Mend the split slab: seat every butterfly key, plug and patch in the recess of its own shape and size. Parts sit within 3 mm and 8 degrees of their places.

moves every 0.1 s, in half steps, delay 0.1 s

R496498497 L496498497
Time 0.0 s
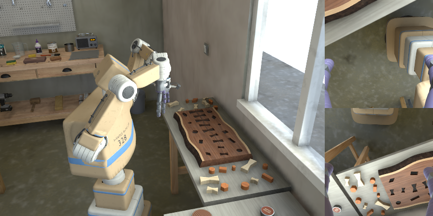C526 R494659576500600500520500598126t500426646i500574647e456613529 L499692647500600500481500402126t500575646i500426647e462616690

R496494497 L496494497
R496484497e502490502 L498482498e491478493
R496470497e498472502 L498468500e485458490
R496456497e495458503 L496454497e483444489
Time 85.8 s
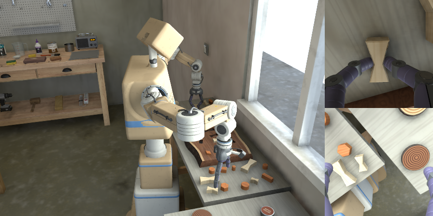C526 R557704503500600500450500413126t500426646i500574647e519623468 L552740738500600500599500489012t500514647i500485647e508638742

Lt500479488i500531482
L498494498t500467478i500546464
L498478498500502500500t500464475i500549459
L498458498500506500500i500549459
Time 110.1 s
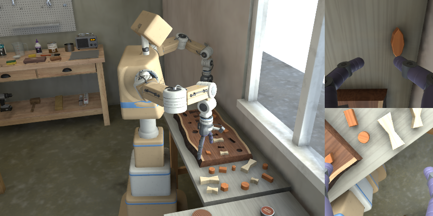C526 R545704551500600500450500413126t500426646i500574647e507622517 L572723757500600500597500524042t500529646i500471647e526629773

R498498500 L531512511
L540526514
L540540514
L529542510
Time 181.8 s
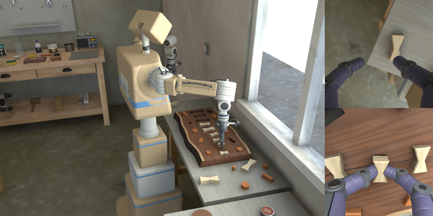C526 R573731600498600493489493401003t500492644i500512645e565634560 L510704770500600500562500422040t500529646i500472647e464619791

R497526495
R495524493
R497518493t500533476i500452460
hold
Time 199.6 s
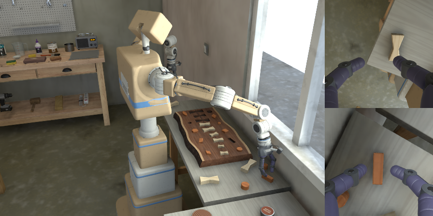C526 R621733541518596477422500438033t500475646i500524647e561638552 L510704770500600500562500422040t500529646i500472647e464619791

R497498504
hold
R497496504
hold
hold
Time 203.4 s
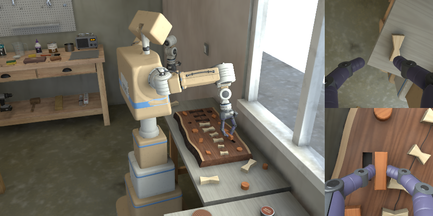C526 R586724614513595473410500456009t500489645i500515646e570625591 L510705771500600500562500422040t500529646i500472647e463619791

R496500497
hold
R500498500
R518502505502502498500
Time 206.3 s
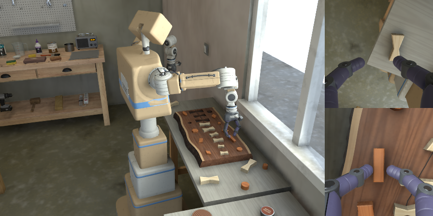C526 R591727616506599488409500458020t500482645i500518647e570627584 L510705771500600500562500422040t500529646i500472647e463619791

R499498494513500506500i500495500
R499498492525508512500i500495500
R499498492521544509500t500505500i500495500
R501498496510582503500t500505500i500495500
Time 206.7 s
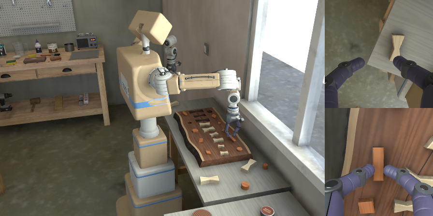C526 R591727616501600499405500468010t500487646i500513647e569629576 L510704770500600500562500422040t500529646i500472647e463619791

R498498500502606500500t500505500i500495500e503514494
R498498500500608498500t500505500i500494500
R498498500500610498500t500505500i500494500
R496500497500610500500t500502499i500496498
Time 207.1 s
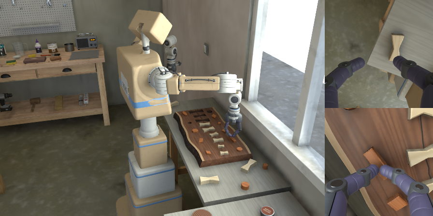C526 R591727616500600500405501533000t500493646i500508647e569631574 L510705770500600500562500422040t500529646i500472647e464619791

R498498498502610500500t500506498i500491496
R498500498500604500500t500505498i500493497
R497516495500568500500i500494498
R497530495500526500500
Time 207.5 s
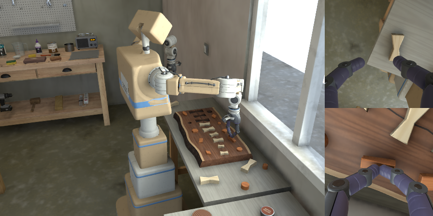C526 R591728616500600500454500589000t500494646i500505646e569636573 L510704770500600500562500422040t500529646i500472647e464619791

R495536493t500504498i500496499
R495540493t500508497i500491497e501516510
R495538495t500512495i500486494
hold
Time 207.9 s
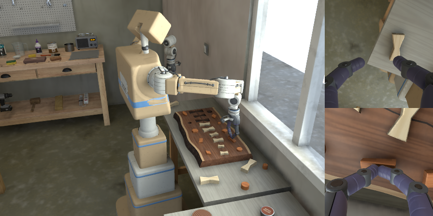C526 R592729616501600500457501590000t500493645i500504644e569636574 L509704770500600500562499422040t500529646i500472647e464619791

hold
hold
R494514497
R496494499
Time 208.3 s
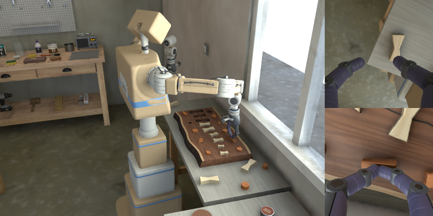C526 R592729616501600499457501590000t500494645i500504644e569636574 L509705770500600500562500422040t500529646i500472647e464619791

R495486505
R490482513t500512495i500485494e502482510
R488486510e502488510
Re501496506
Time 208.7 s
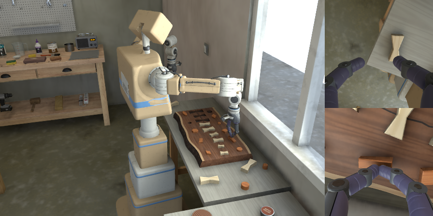C526 R591726618500600500456500590000t500494646i500505646e569633575 L510704770500600500562500422040t500529646i500472647e464619791

hold
hold
hold
R498500498t500509496i500488494
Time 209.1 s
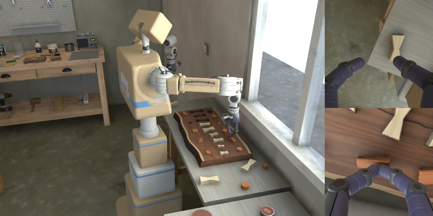C526 R591726618500600500456500590000t500494646i500505646e569634575 L510705770500600500562500422040t500529646i500472647e464619791

R496516497t500503498i500496498
R494534497t500502498i500497498
R494534499i500497499
R494536497t500505498i500495499
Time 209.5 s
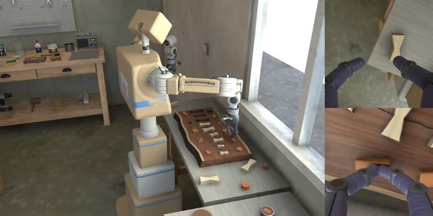C526 R590729618501600500456500590000t500493645i500505645e569636575 L509704771500600500562499422040t500529646i500472647e464619791

R495532495t500509497i500488496
Rt500511497i500484494
hold
R495528495
R495524495 L501500496t500496500i500504500
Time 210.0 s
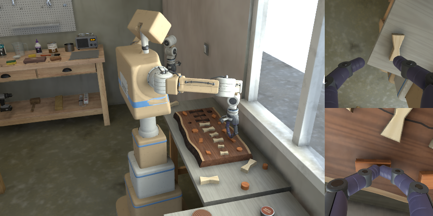C526 R590730618501600500456501590000t500495644i500506645e569636576 L509705770500600500562500422040t500529646i500472647e464618791

R495504495t500502499i500493497 L499512492t500496499i500506499
R495482493t500488501i500509500 L500530484500502500500t500497500i500504500
R488470482t500478501i500520501 L500550476500506500500t500496499i500506498
R482460469t500479501i500521502e495468467 L499566467500506500500t500501500i500500501
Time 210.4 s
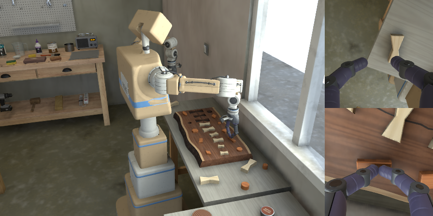C526 R590727617500600500456500590012t500484646i500512645e569634573 L510711768500600500561500421031t500524646i500477646e467621791

R473456450e490458448 L498574457500508498500t500500501i500499500
R468450433t500495500i500507500e479458434 L501574450500508498500t500501501i500498501
R463450420e471454425 L503566452500508498500e550548487
R462454416e463460422 L502558462500506500500e540546490
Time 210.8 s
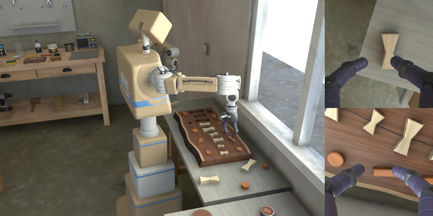C526 R584718604501600500456500590039t500471646i500527647e565626560 L511726759499600500556500417032t500525646i500476647e477628789

R460450415 L500544472500504498500
R460450415e451476422 L499532482500504498500
R465456424e451476432 L498514490
R469464437e457484447 L499504496
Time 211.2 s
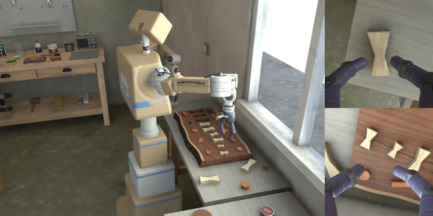C526 R577708588501600501456500590040t500471646i500528646e554620543 L511733755500600500554500416032t500525646i500476647e481633788

R477474452e467492463
R483480465
R491488480
hold
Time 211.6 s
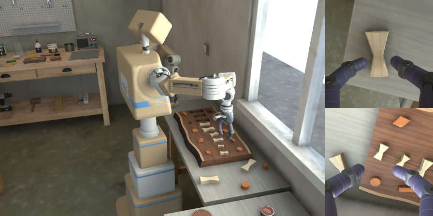C526 R573705580500600500456500590040t500471646i500528646e548619536 L511734755500600500554500416032t500525646i500476647e481633788

hold
R498496502500500500500
L498500500t500494500i500505500
L496514499
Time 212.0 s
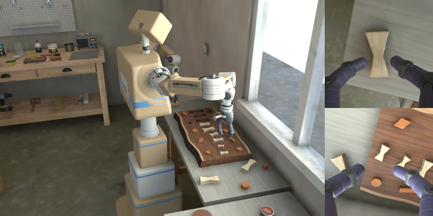C526 R573704580500600500456500590040t500471646i500528646e548619536 L511734755500600500554500416030t500523646i500477647e481633788

L494528501t500494500i500505500
R498498500 L494528501t500494500i500505500
L498520500t500494500i500505500
L498510500t500494500i500505500
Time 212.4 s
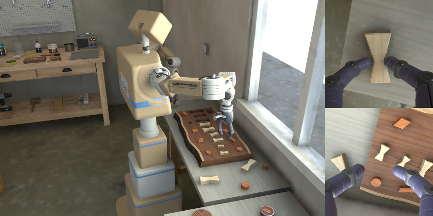C526 R573704580500600500456500590040t500471646i500528646e548619536 L511739755500600500554500416015t500515646i500483647e482636787

Lt500494500i500506500
Lt500492496i500512495
Lt500478487i500533481
Lt500466476i500548463
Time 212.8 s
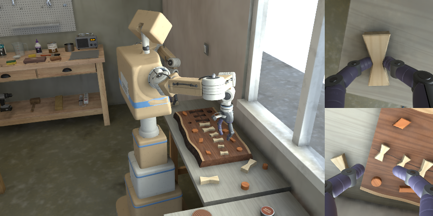C526 R573704580500600500456500590040t500471646i500528646e548619536 L511740755500600500554500416010t500512646i500485647e482637787

L498496500t500464474i500550459
L498478500i500550459
L501456496500502500500t500466476
L508432487500506500500
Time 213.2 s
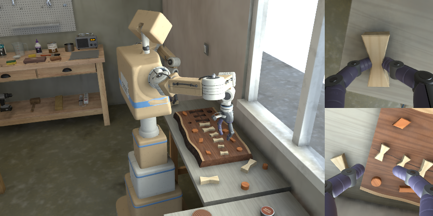C526 R573704580500600500456500590040t500471646i500528646e548619536 L511736755500600500554500416008t500510644i500485646e481635788

L516420472500510500500t500466477
L534434446500512500500
L549460426500512502500
L559482414500512502500e598484438
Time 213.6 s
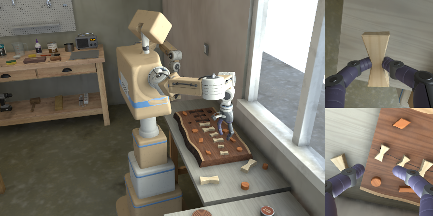C526 R573704580500600500456500590040t500471646i500528646e548619537 L517723745500600500547500412008t500510644i500485646e490628783

L562492408500512500500e598490426
L562498406500510500500
L558498408500510500500
L560498408498510498500
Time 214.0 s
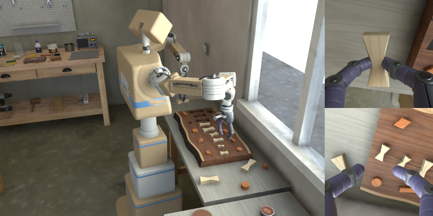C526 R573705580500600500456500590040t500471646i500528646e548619537 L531723726499600501540501408008t500510644i500485646e509627767

L560498410498512498500
L560498412498512498500
L560498410500512498500
L552500421500510500500
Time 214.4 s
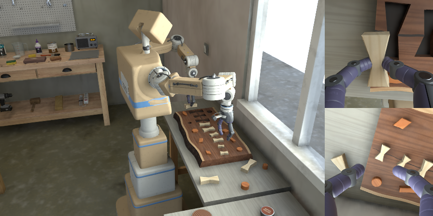C526 R573704580500600500456500590040t500471646i500528646e548619537 L544723708500600500532501405008t500510644i500485646e520628748

L544502434498508500500i500551458
L533502452498506498500
L523500467
L511498483500502498500
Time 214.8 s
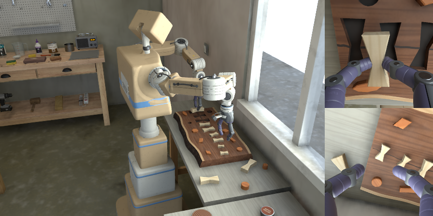C526 R573705580500600500456500590040t500471646i500528646e548619537 L551724697499600500528500404008t500511644i500485646e524629738

hold
hold
hold
hold
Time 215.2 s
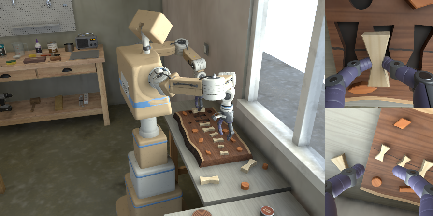C526 R573704580500600500456500590040t500471646i500528646e548619537 L552724695500600500528500404008t500511644i500485646e525630735

hold
L495498503
hold
hold
hold
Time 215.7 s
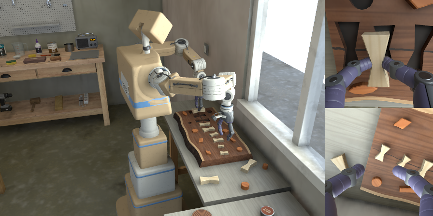C526 R573704580500600500456500590040t500471646i500528646e548619537 L552724696500600500528500404008t500511644i500485646e525630735

L503510490504500499500
L509524481508502497500
L507526483
L501522494502500498500
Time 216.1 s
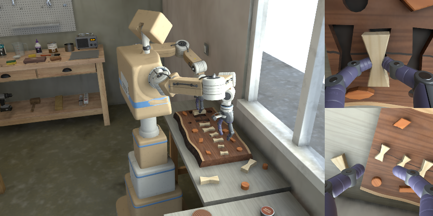C526 R573704580500600500456500590040t500471646i500528646e548619537 L553727693501600504527504404008t500511644i500485646e525631730

L497516504
L495518503
L495522503t500467478i500551457
L493526503
